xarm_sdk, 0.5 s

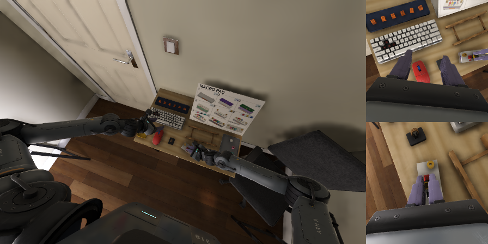R 352 22 55, 14 61 -78, 97 -24 0, 13. L 405 251 201, 51 -29 -81, -50 -87 0, 60. Base. Camera 213 19 903, 34 12 -93, 34 -94 0
right.set_servo_cartesian([352.0, 22.1, 55.0, -179.8, -38.5, 76.3])
right.set_gripper_position(119)
left.set_servo_cartesian([405.2, 250.5, 200.7, -179.9, -36.1, -29.9])
left.set_gripper_position(545)
base.move(0.0, 0.0, 0.0)

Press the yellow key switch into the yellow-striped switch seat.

right.set_servo_cartesian([352.0, 21.5, 47.2, -179.9, -38.5, 76.3])
right.set_gripper_position(3)
left.set_servo_cartesian([405.1, 250.3, 200.7, -179.9, -36.1, -29.9])
base.move(0.0, -0.1, 0.0)
